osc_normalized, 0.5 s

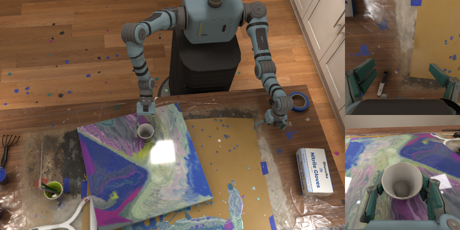R 532 -377 100, 81 -10 -58, -12 -99 1, 71. L 552 212 82, 0 0 -100, 0 -100 0, 120. Camera 1212 -419 1557, -46 11 -88, 13 99 5

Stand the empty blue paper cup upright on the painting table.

[0.002, 0.001, 0.000, 0.000, 0.000, 0.000, 0.00, 0.000, 0.000, 0.000, 0.000, 0.000, 0.000, -1.00]
